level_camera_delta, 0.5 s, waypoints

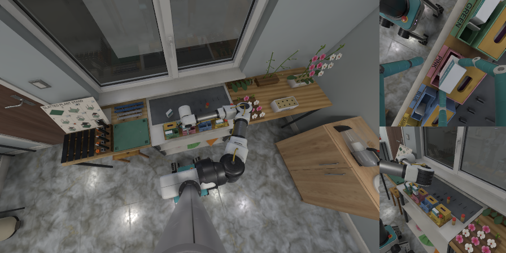R -31 1035 381, 1 100 -2, -22 2 98, 76, tips 0 -50 199, 36 21 200, -36 21 200. Base. Camera 1930, 0 93 36, 100 0 0

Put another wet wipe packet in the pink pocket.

R498517498500502501486t500500500i490499499m510499499 B500501500
